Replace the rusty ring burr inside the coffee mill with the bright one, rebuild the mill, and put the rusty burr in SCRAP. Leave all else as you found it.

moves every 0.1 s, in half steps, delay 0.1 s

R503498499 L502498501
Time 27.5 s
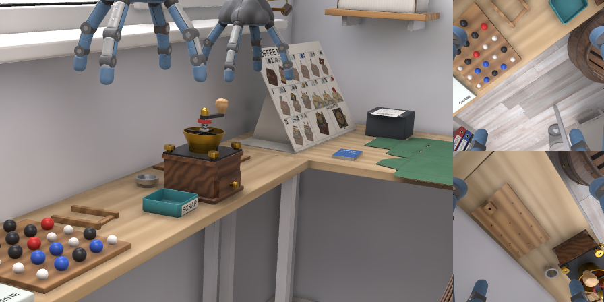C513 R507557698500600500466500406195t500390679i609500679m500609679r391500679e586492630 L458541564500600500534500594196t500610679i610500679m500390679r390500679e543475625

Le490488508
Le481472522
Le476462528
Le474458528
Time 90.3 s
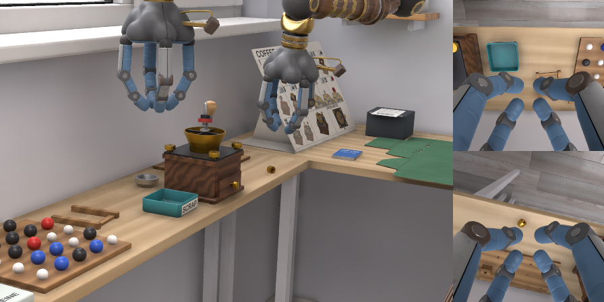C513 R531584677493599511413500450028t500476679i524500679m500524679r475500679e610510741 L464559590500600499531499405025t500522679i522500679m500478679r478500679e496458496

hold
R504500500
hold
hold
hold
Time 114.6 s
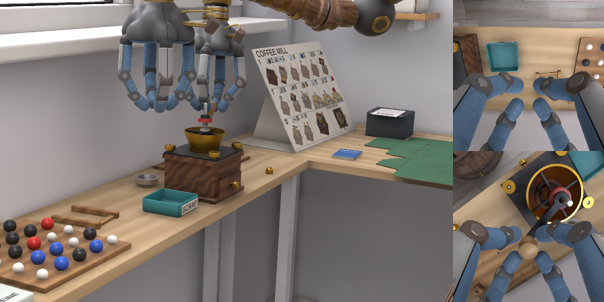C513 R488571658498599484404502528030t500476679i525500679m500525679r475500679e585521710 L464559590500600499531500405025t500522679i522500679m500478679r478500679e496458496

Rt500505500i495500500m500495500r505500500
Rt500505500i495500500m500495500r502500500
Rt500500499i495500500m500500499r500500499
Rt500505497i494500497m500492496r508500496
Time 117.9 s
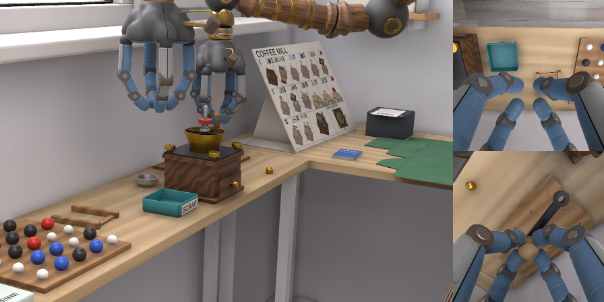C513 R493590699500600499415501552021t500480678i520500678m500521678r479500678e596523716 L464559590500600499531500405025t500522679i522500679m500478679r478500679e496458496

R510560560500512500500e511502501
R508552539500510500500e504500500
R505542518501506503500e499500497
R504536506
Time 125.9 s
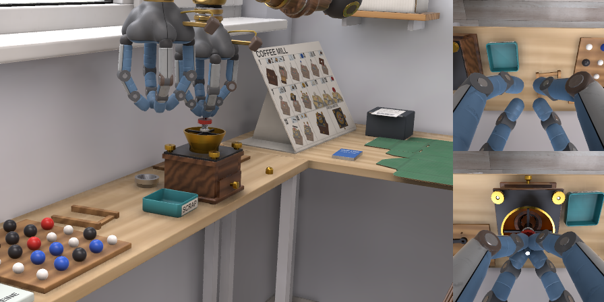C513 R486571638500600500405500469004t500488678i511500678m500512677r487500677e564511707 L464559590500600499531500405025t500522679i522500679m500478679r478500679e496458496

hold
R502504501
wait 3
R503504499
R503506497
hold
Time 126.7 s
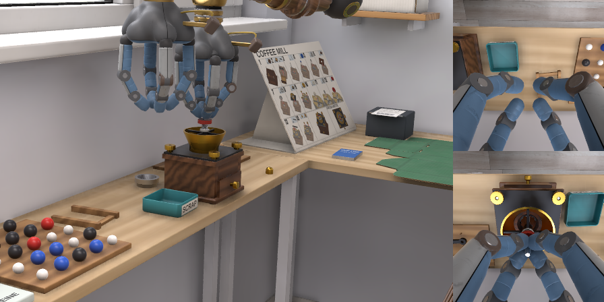C513 R486571638500600500405500469004t500488678i511500678m500512677r487500677e564511707 L464559590500600499531500405025t500522679i522500679m500478679r478500679e496458496

hold
hold
R502500501t500502499i498500499m500498499r502500499
R501496503t500501500i499500500m500499500r501500500e491492505
Rt500499500i501500500m500501500r499500500
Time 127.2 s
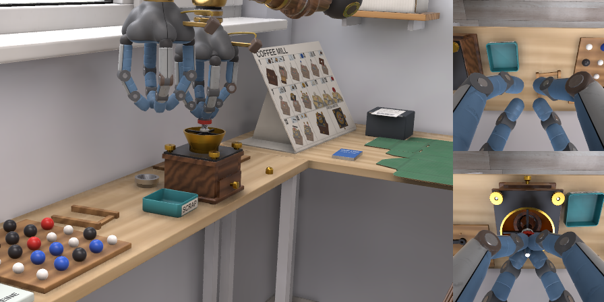C513 R485571638500600500405500469005t500487679i511500678m500512678r486500678e563511707 L464559590500600499531500405025t500522679i522500679m500478679r478500679e496458496

Rt500498500i502500500m500502500r498500500
Rt500497499i503500499m500503499r498500499
Rr497500500
R504498502t500497500i503500500m500502500r498500500
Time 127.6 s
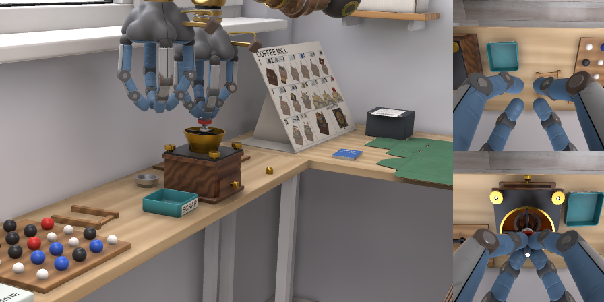C513 R485571638500600500405500469010t500485678i513500677m500514677r485500677e563511708 L464559590500600499531500405025t500522679i522500679m500478679r478500679e496458496

R504490502i504500501m500502501r499500501
R504482502m500502502r499500501
R502484501
R502494501m500502501
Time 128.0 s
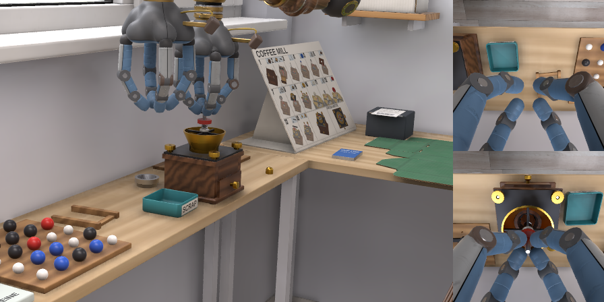C513 R486569638500600500405500469014t500483679i517500678m500517679r483500679e563510708 L464559590500600499531500405025t500522679i522500679m500478679r478500679e496458496

Rt500499500
Ri501500501
Rt500502500i499500500m500498500r502500500
Rt500504500i496500500m500495500r504500500
Rt500504500i495500500r505500500
Rt500504500m500494500r505500500
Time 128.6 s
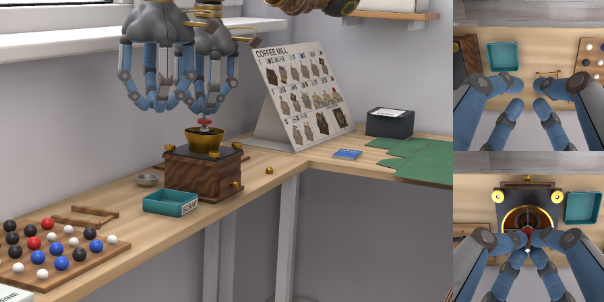C513 R486569638500600500405500469008t500486679i514500679m500514679r486500679e563510708 L464559590500600499531500405025t500522679i522500679m500478679r478500679e496458496

Rt500504500i495500500m500494500r505500500
Rt500504501i495500500m500494500r503500500
Rt500501500i494500500m500499499r500500499
Rt500502499i497500498m500495497r504500498
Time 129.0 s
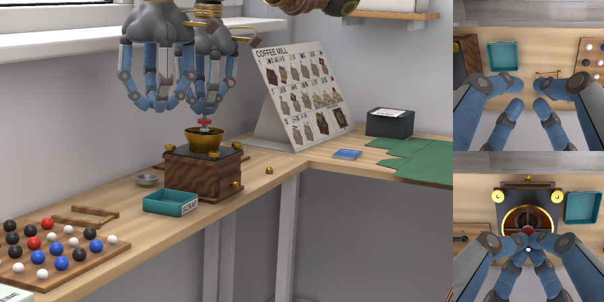C513 R486568638500600500405500469005t500488680i511500680m500512681r487500680e563510708 L464559590500600499531500405025t500522679i522500679m500478679r478500679e496458496

Rt500505496i493500495m500490494r509500495
Rt500504497i496500496m500492496r508500496
Rr507500497
Rr506500497
hold
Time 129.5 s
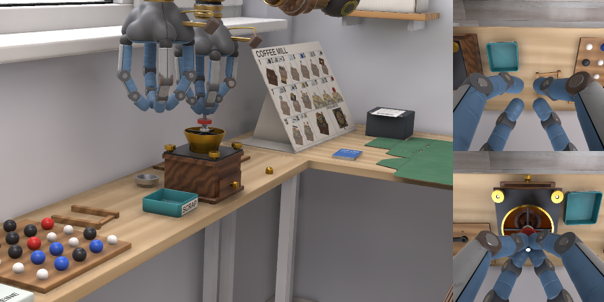C513 R486569638500600500405500469004t500488679i512500679m500511680r488500679e563510708 L464559590500600499531500405025t500522679i522500679m500478679r478500679e496458496

hold
R504496502
R504492502
R502492501
R502492501
hold
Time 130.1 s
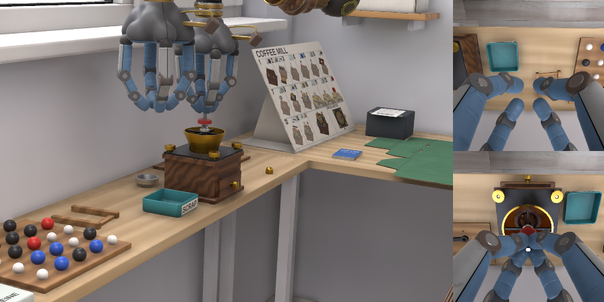C513 R486568638500600500405500469004t500488679i512500679m500511680r488500679e563510708 L464559590500600499531500405025t500522679i522500679m500478679r478500679e496458496

Rt500504498i494500497
hold
Rt500505498
Rr507500497
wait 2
R502502501m500492496r507500496
R502504501t500505497i493500496
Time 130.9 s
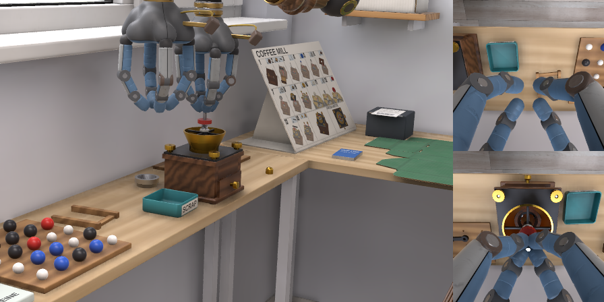C513 R486567638500600500405500469003t500488679i512500679m500511680r488500680e563510708 L464559590500600499531500405025t500522679i522500679m500478679r478500679e496458496

R504504502
R504504502
R504504502
R504504502
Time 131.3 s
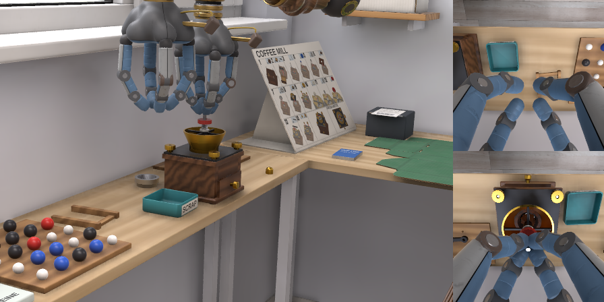C513 R486569638500600500405500469003t500488679i511500679m500511680r489500679e563510708 L464559590500600499531500405025t500522679i522500679m500478679r478500679e496458496

hold
hold
R503500499t500502498i497500498m499496498r504500498
R503498497t500500501i500500501m500499500r501500500
R503496497t500499500i501500500m500501500r499500500
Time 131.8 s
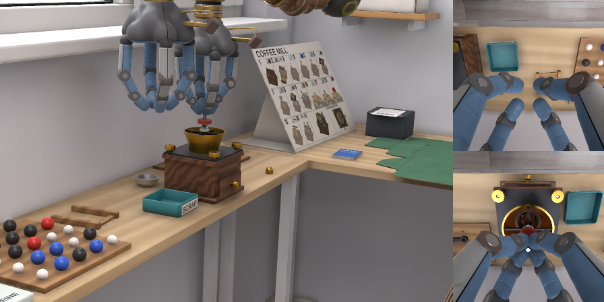C513 R485569638500600500405500469004t500487679i512500679m500511680r488500679e563510708 L464559590500600499531500405025t500522679i522500679m500478679r478500679e496458496

Rt500499500i502500500m500502500r498500500
R502496496t500498499i502500499m500502499r498500499
Rt500497499i503500499m500503499r497500499
R501498498i502500500m500503500
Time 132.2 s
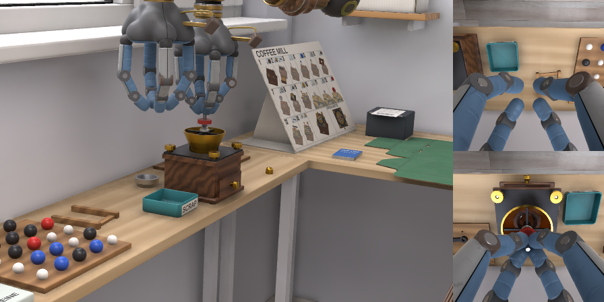C513 R485568637500600500405500469008t500486679i514500679m500513680r486500679e562510707 L464559590500600499531500405025t500522679i522500679m500478679r478500679e496458496

R499500497t500499500r498500500
R501498498m500502500
Ri501500500
hold
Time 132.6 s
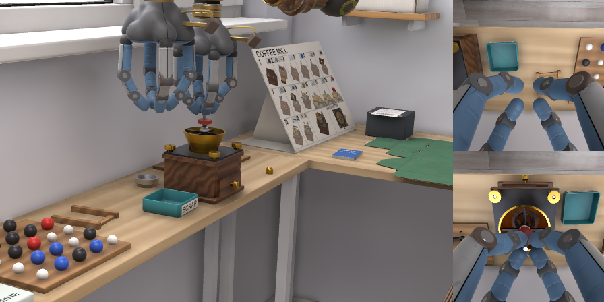C513 R485568637500600500405500469012t500484679i516500679m500516679r484500679e562510707 L464559590500600499531500405025t500522679i522500679m500478679r478500679e496458496

hold
R506498501
R509498500
R509500500
R510500502
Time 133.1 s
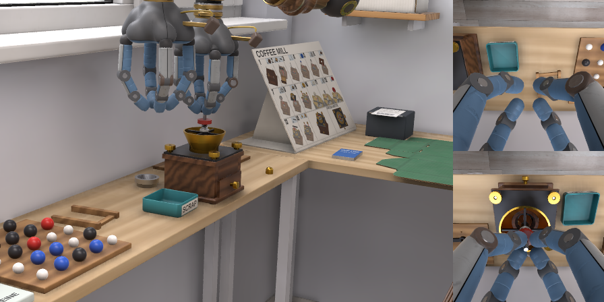C513 R486568637500600500405500469013t500484679i516500679m500516679r483500679e563510707 L464559590500600499531500405025t500522679i522500679m500478679r478500679e496458496

R509498504
R508498506r501500500
R507500508
R505500509
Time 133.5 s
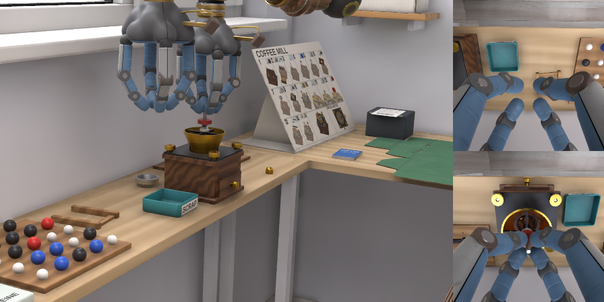C513 R487568637500600500405499469013t500484679i516500679m500517679r484500679e564511708 L464559590500600499531500405025t500522679i522500679m500478679r478500679e496458496

R503498508
R501498507
R499498506
R499498506
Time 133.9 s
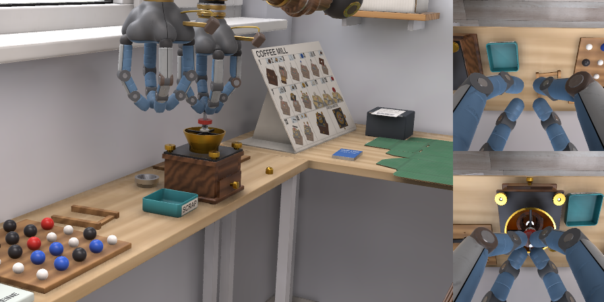C513 R487568639500600500405500469013t500484679i516500679m500517679r484500679e564511708 L464559590500600499531500405025t500522679i522500679m500478679r478500679e496458496

R500498504
hold
hold
hold
R499500502
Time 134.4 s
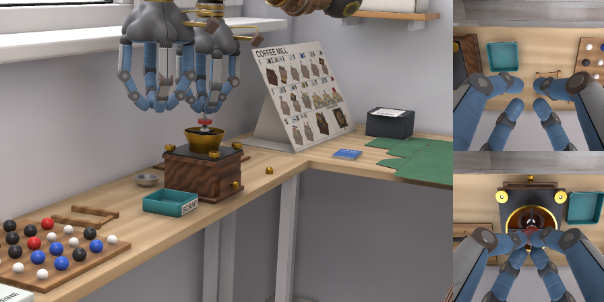C513 R486568639500600500405500469013t500484679i516500679m500517679r484500679e564511709 L464559590500600499531500405025t500522679i522500679m500478679r478500679e496458496

R497500503
R495498502
R496498500
R497498497
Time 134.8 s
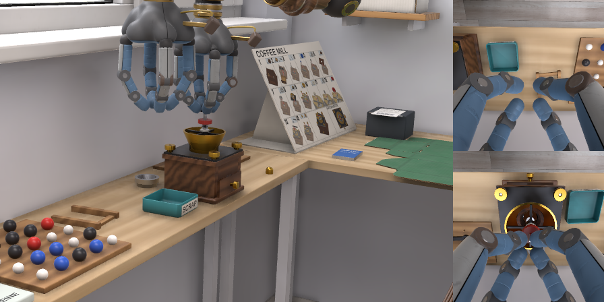C513 R485568639500600500405500469013t500484679i516500679m500517679r484500679e563510708 L464559590500600499531500405025t500522679i522500679m500478679r478500679e496458496

R498498495
R500498496
R500498496
R503498495
